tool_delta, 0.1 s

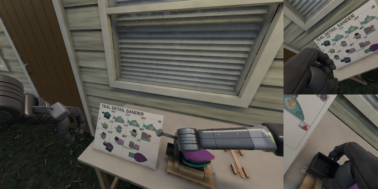R 176 505 367, -3 100 1, 35 0 94, 41, tips 13 18 124, 24 73 125, 6 74 124, -10 42 56, -22 42 51. L -224 291 267, 0 100 1, -17 0 -99, 19, tips 15 -30 124, 24 -63 125, 7 -64 125, -10 -41 66, -21 -39 60. Base. Camera 615, 0 46 89, 100 0 0

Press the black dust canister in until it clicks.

R498498508502499500485t504536489i498482496m500483494r499500500l501499501 L500499500500500500501t500500500i500499501m500500500r500500500l501500500 B500500500
